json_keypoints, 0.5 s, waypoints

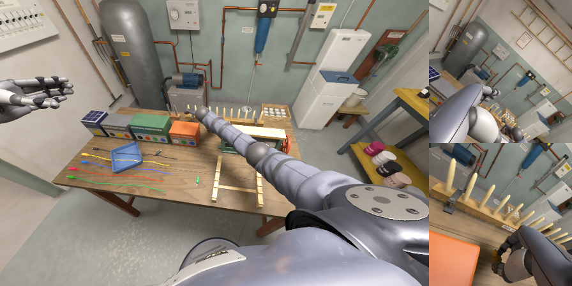R 705 -225 57, 0 0 -100, 71 -71 0, 4, tips 15 33 125, 16 60 126, 7 44 65, -10 42 58, -22 41 52. L 542 206 483, 6 -98 -20, -100 -7 3, 96, tips 15 12 123, 21 -106 124, 4 -106 125, -13 -107 122, -28 -104 102. Base. Camera 122 -27 666, 60 -23 -77, -36 -93 0
{"right": {"points": [704.1, -225.4, 176.7, 696.3, -216.8, 56.6, 713.1, -233.7, 56.7], "thumb": [14.6, 33.3, 124.8], "index": [15.7, 60.2, 125.8], "middle": [6.6, 44.0, 64.6], "ring": [-10.0, 41.7, 57.7], "little": [-21.8, 41.1, 52.1]}, "left": {"points": [534.4, 323.6, 507.1, 484.1, 202.1, 485.1, 599.8, 210.4, 481.1], "thumb": [15.0, 12.0, 123.1], "index": [21.1, -105.7, 124.2], "middle": [4.0, -106.2, 125.3], "ring": [-12.6, -106.9, 121.5], "little": [-28.1, -104.4, 102.2]}, "base": [0.0, 0.0, 0.000]}

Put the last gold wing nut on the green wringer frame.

{"right": {"points": [655.5, -333.5, 342.8, 645.9, -331.0, 222.8, 665.2, -336.0, 222.9], "thumb": [15.9, 43.1, 121.7], "index": [17.6, 50.8, 122.9], "middle": [6.5, 43.9, 65.2], "ring": [-10.1, 41.7, 57.7], "little": [-21.4, 40.6, 52.0]}, "left": {"points": [534.0, 322.8, 507.4, 483.8, 201.3, 485.4, 599.4, 209.6, 481.4]}}
